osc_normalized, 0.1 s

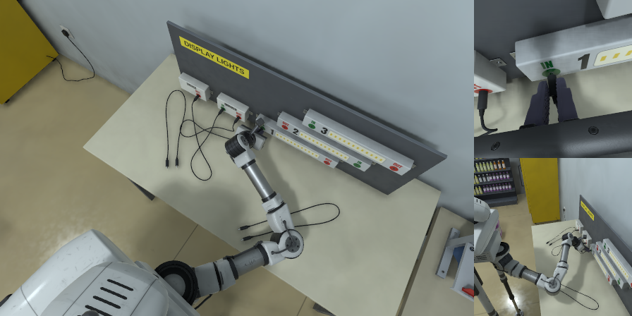R 845 168 78, 73 8 -68, 12 -99 0, 11. Base. Camera 349 -134 1116, 31 26 -91, 63 -77 -1

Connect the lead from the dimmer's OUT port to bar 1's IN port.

[0.018, 0.005, -0.004, 0.004, 0.004, 0.000, 1.00, 0.000, 0.000, 0.000]
